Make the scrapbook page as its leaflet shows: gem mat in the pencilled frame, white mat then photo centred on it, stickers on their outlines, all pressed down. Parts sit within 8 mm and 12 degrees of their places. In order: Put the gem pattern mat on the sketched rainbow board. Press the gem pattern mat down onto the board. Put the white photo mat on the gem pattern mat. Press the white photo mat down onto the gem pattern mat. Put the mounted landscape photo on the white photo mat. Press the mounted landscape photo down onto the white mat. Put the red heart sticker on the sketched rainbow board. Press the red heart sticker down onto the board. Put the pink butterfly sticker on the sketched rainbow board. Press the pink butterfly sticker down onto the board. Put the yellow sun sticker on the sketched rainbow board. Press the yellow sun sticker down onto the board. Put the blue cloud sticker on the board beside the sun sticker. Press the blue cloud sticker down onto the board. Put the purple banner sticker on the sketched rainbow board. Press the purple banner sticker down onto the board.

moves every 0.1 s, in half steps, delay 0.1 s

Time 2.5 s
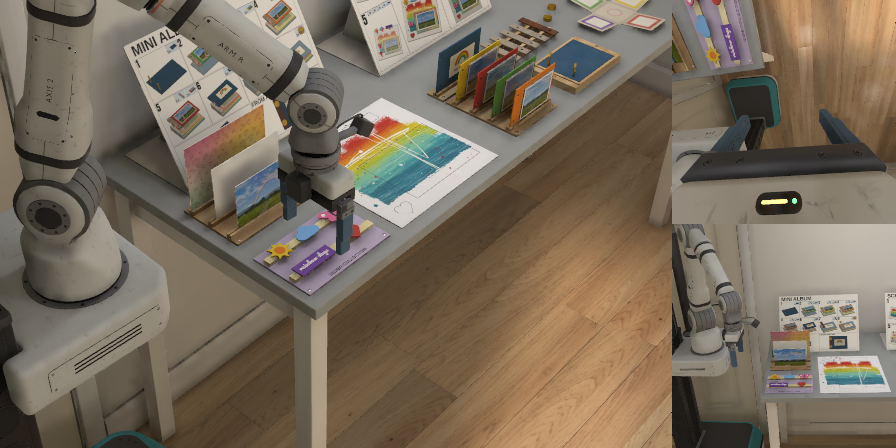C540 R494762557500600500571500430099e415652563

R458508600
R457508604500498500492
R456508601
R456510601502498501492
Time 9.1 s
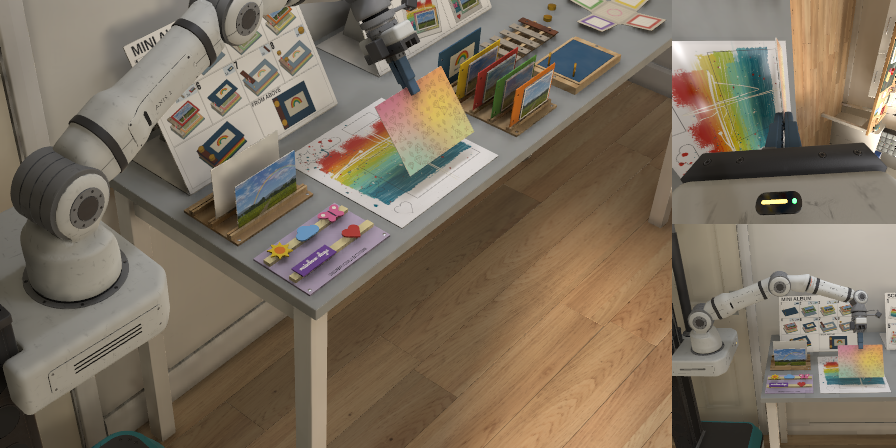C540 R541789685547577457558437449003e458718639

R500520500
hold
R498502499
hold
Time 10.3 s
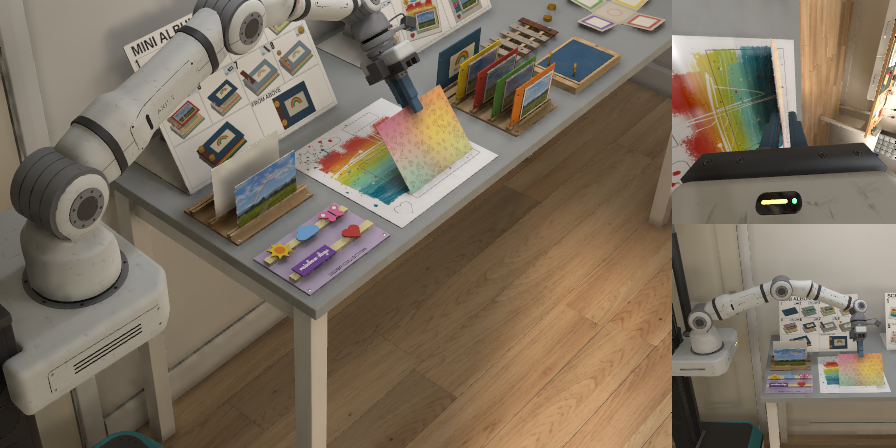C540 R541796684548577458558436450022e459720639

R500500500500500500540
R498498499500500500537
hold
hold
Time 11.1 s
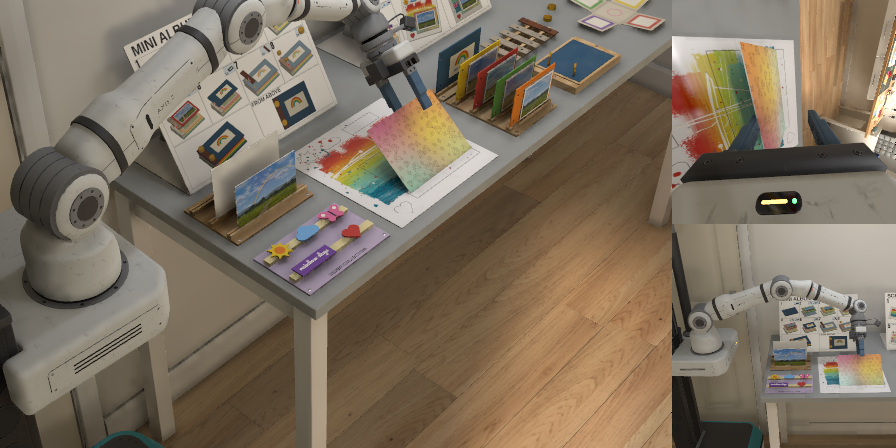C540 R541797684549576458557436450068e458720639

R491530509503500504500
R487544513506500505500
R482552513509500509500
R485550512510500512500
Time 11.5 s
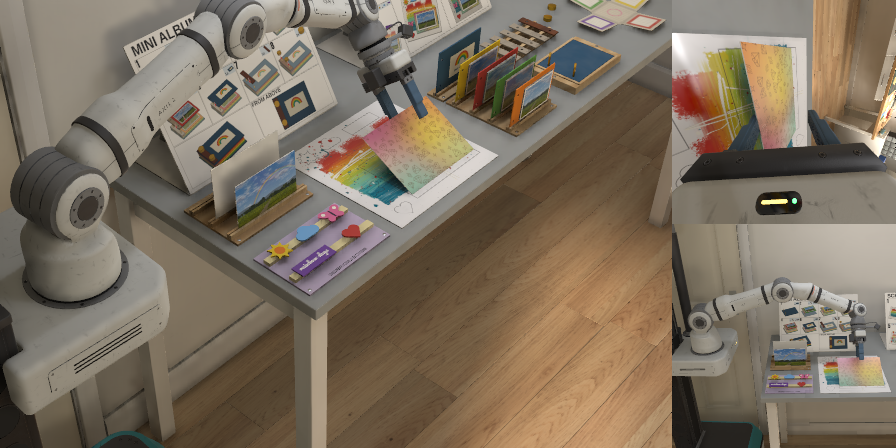C540 R538805687545580461560440447068e459724641

R490544511512500513500
R495538506512500513500
R495532502512500515500
R497526501517500520500
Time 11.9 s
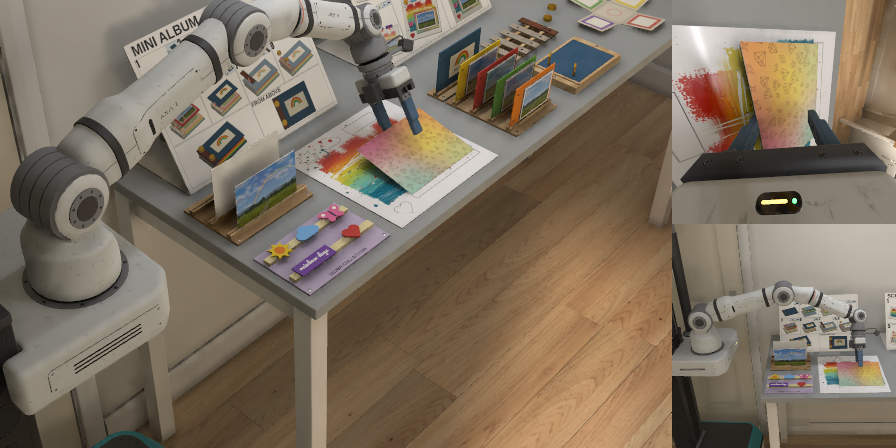C540 R536814688537587467566451443068e461726640

R501520498520500522500
R504514497523500525500
R502510496524500528500
R501510498524500528500
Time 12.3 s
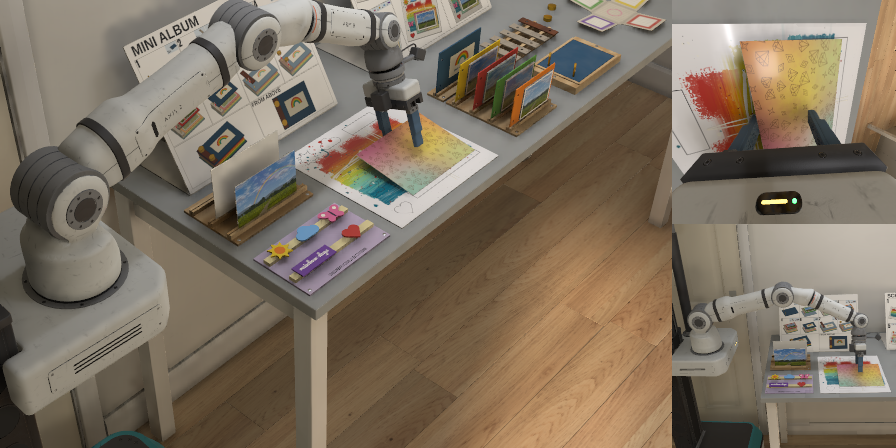C540 R537818688520596482572473436068e466725635

R500510500523498525500
R500508500518498518500
R501504498512500513500
R501504498
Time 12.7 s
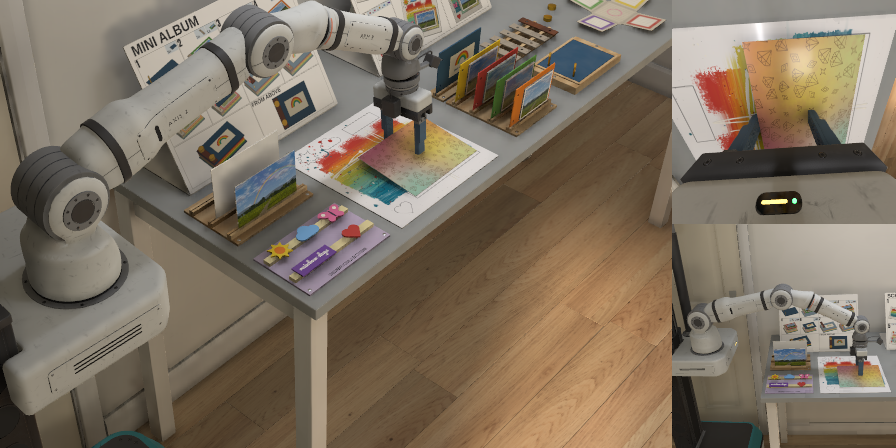C540 R537819688506600495575492434068e471726631

hold
hold
R496500503509500509500
R496504504516500517500
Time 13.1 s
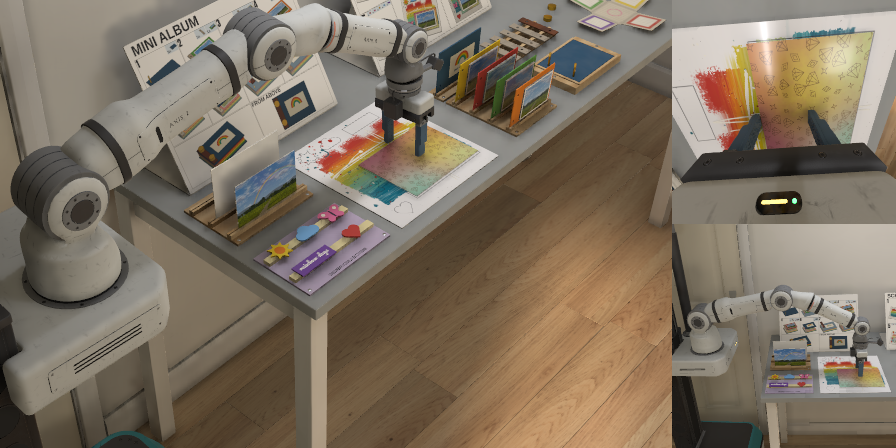C540 R536820688502600498575497434068e471726630

R497508501512500513500
R498512499
R497516501
R497522501
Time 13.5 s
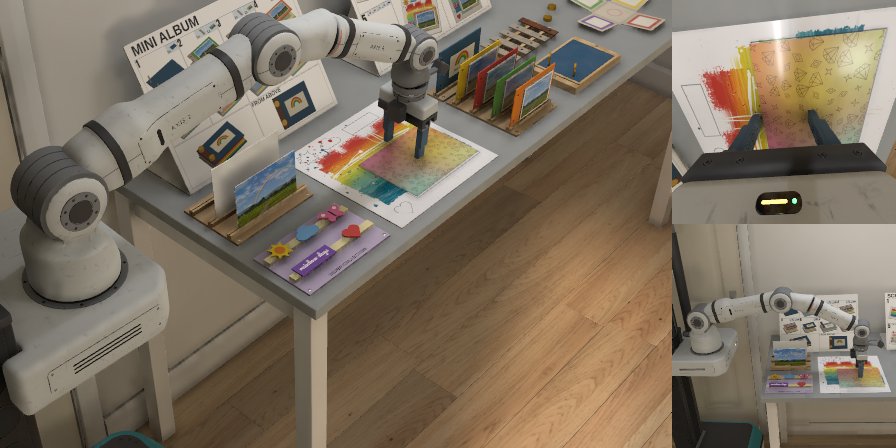C540 R537820688498600503575504434068e473728629

R497522501
R497522501
hold
hold
hold
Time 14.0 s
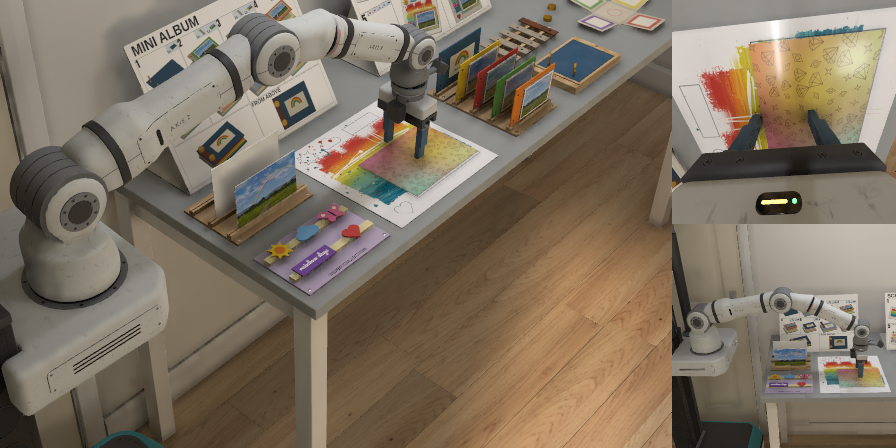C540 R537820688499600502575502434068e473728629

R497508501
R497494501
R494478499
R488458494501500503497
R465442480
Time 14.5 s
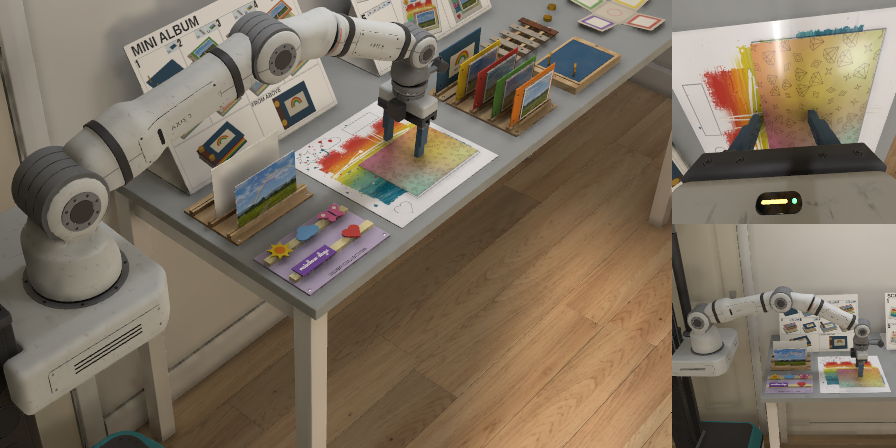C540 R536817688497600502575504434068e472723628

R440436467500500500495
R426430460
R423430457498500499497
R426434456
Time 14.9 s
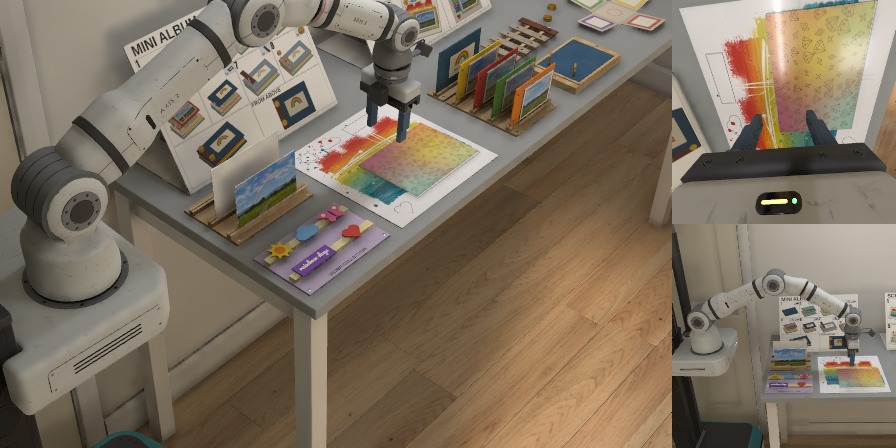C540 R523803681498600503575504434060e462698622

R423434457497500501497
R422434456
R420440455500500500496
R416450453
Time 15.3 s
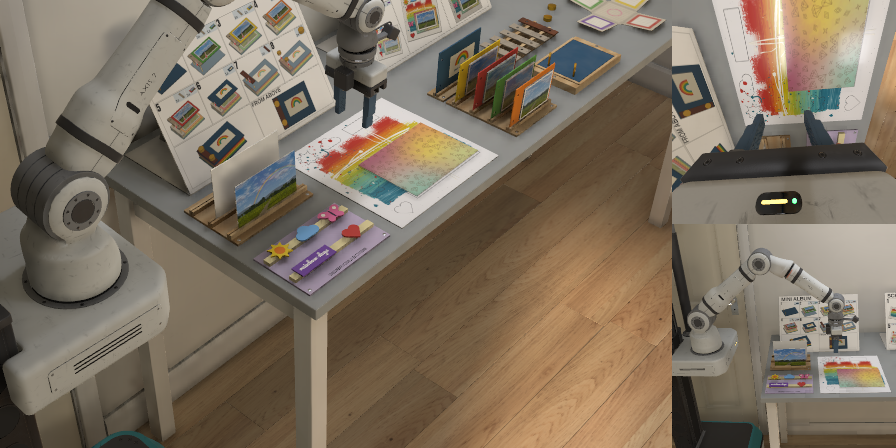C540 R507789672498600502575503434053e449679613

R413458451497500501494
R409470449496500500500
R408480447496500498494
R406488446
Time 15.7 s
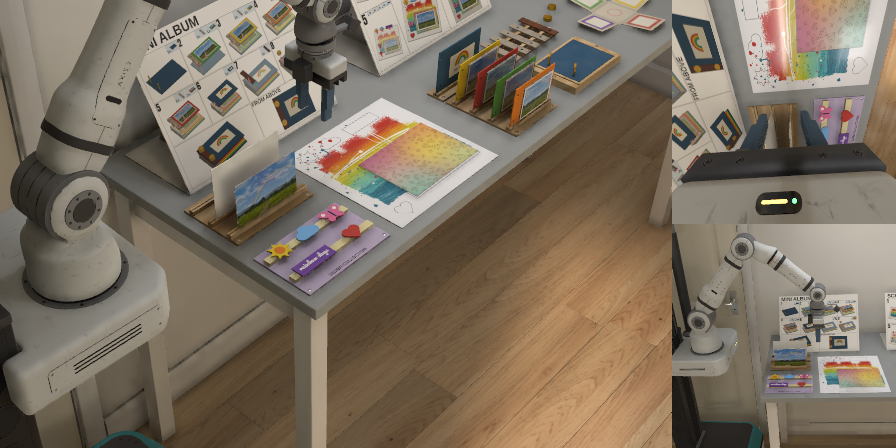C540 R488782661499600501575502434043e435666603

R405492448498502499494
R407498449
R414502452497500501500
R443518467
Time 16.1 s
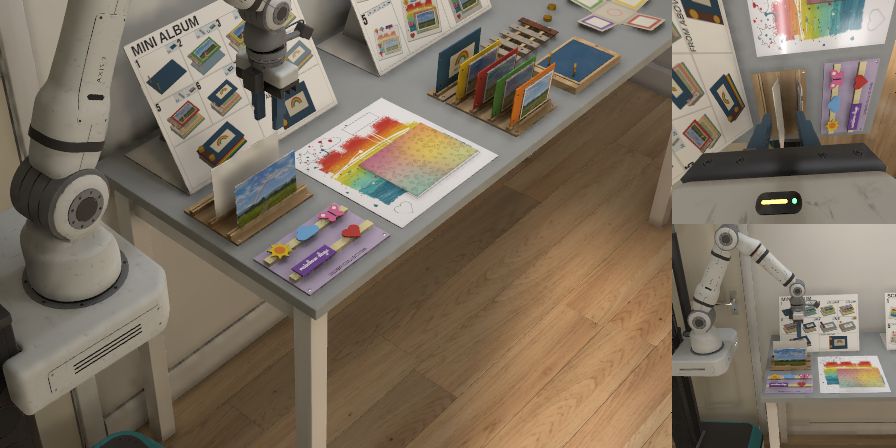C540 R468780649500600501575500433035e423658594

R474532485
R492530498
R497520501
hold
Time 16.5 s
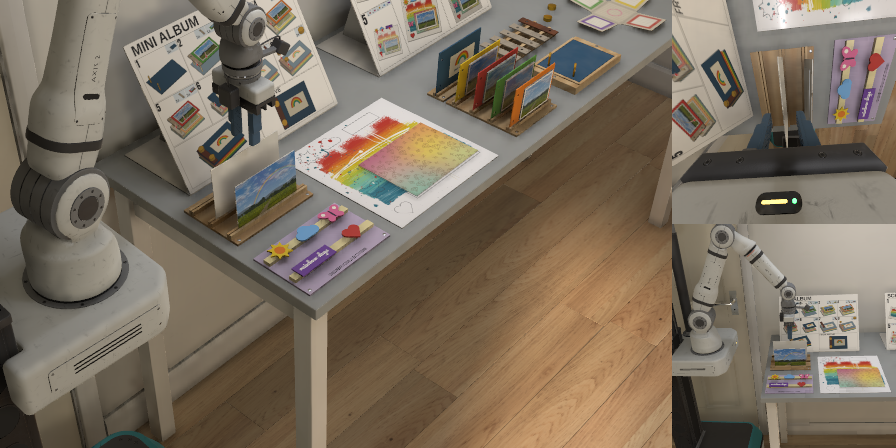C540 R462785646500600500575500434035e423659595

hold
hold
hold
R501508498500500500496
R501520498500500500490
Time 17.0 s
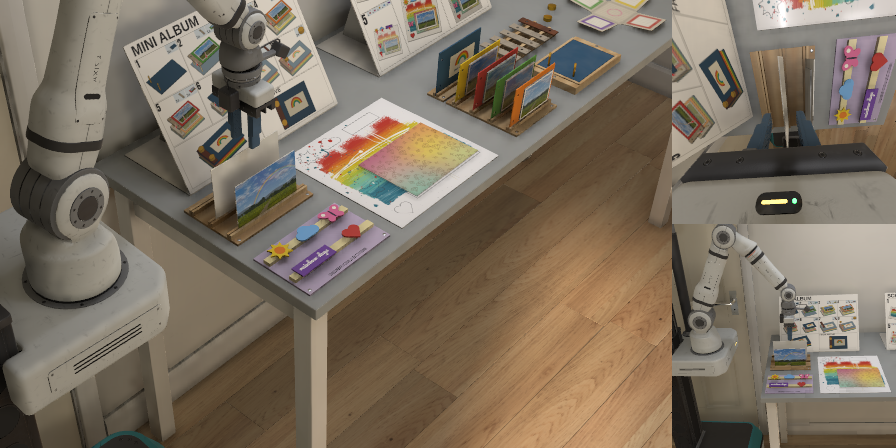C540 R462786646500600500575500433035e424659596

R501532498
R502536501500500500489
R500530500
R500520500
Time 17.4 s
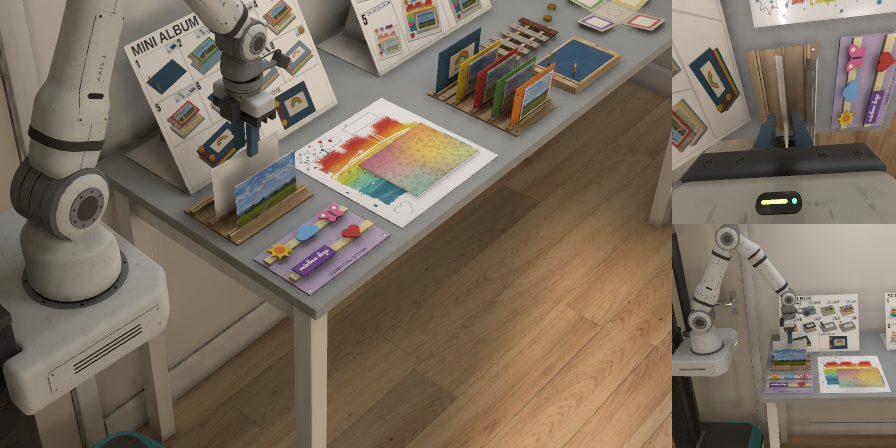C540 R462793646500600500575500433023e427661600

R501510498
hold
R500500500
R498500499501500498478
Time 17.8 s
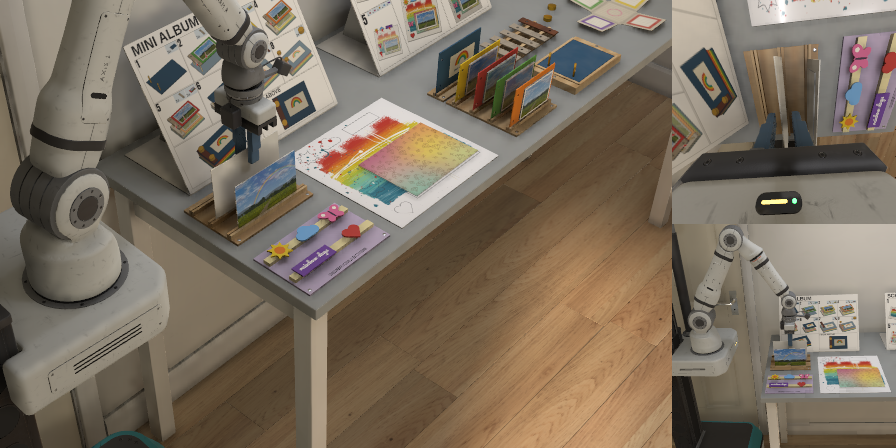C540 R462795646500600500575500433023e428662601

hold
R500500500500500500500
hold
hold
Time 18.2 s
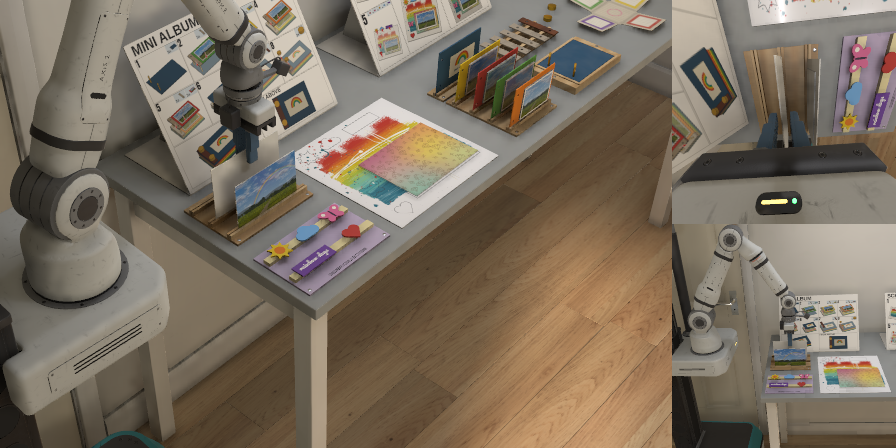C540 R462795646500600500575500433009e428662601

hold
hold
hold
R500480500
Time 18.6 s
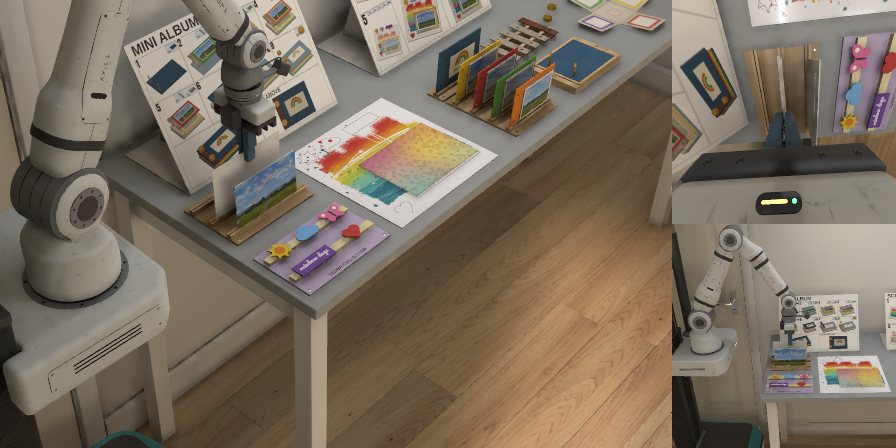C540 R462795646500600500575500433003e428662601

R501456503
R514434516
R532422534
R548422551
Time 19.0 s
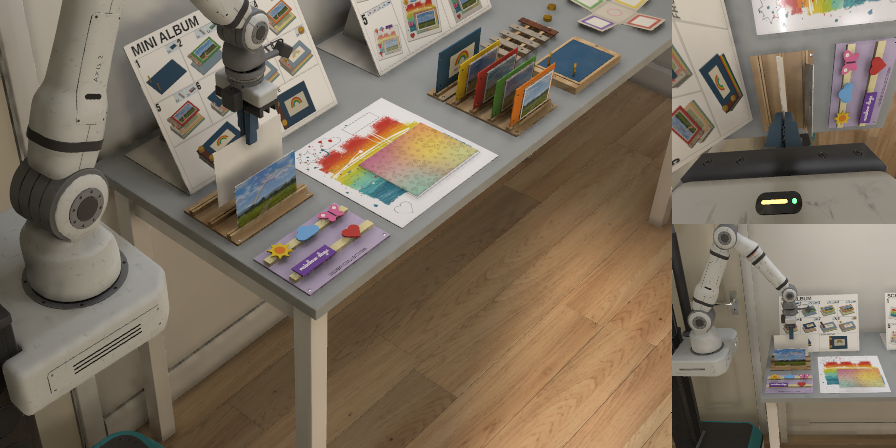C540 R466782650500600500575500433003e424659596

R556426562
R560432567
R563436566
R573448564496500496500
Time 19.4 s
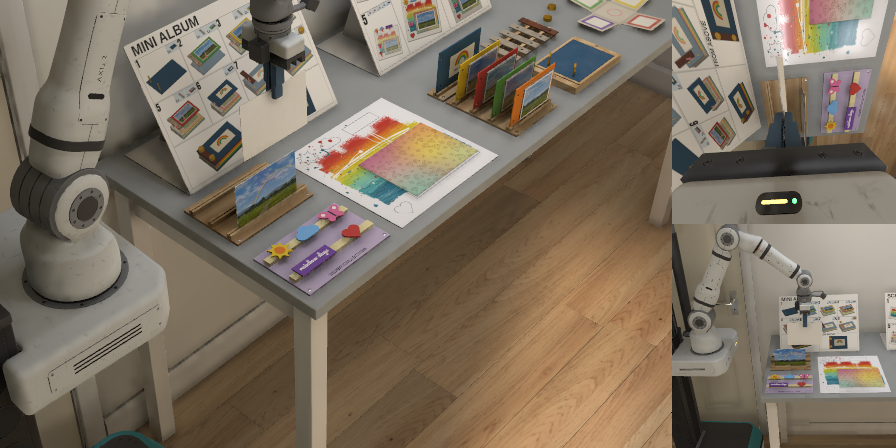C540 R478767664500600500575500434003e428662600

R584464560492500489500
R595492551486500484500
R602518538482500478500
R603540527480500474500
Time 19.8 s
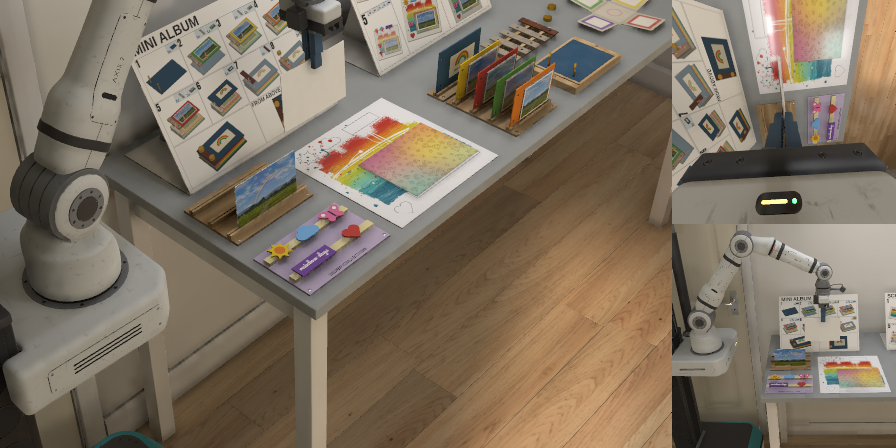C540 R498765675510599490574486434003e438672612

R602552520478500473500
R602556516476500472500
R602558516477500470500
R600556515477500470500
